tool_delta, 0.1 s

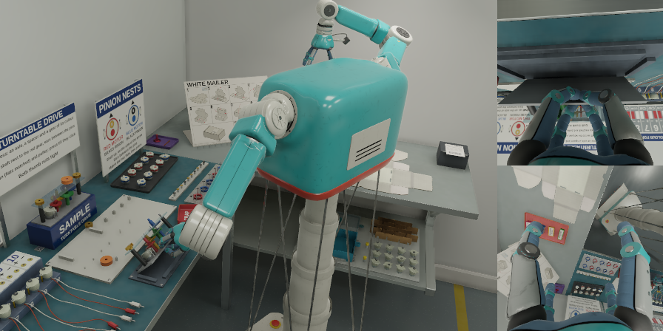R 292 481 1756, -2 100 0, -71 -1 -70, 126, tips 0 -73 123, 72 0 123, 0 72 123, -72 0 123. L -209 874 1127, -71 66 25, 18 52 -84, 3, tips 0 7 121, 8 0 122, 0 -10 122, -9 0 122. Base. Camera 925, 2 46 89, 100 -5 0

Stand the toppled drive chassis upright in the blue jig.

R500500500 L504502500503497500497t500472474i458498443m500542443r543498447 B500500500
